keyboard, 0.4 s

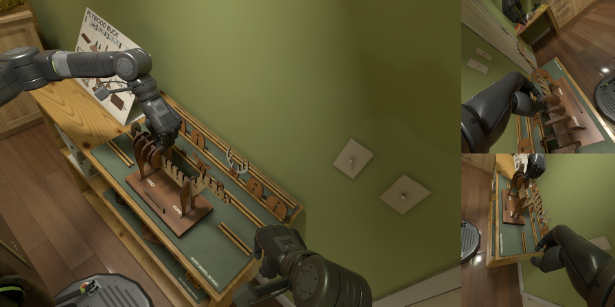R 138 548 188, 0 100 0, -20 0 98, 5, tips 15 33 124, 16 61 126, 6 44 74, -10 40 66, -21 39 60. L -105 601 504, 2 100 -5, -75 4 66, 0, tips 15 -39 124, 16 -56 125, 6 -45 65, -10 -43 57, -21 -41 52. Base. Camera 1703, 11 76 64, 99 -14 0

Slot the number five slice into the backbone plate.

L> f14 s1 thumb -1 3 1 index -1 -3 2
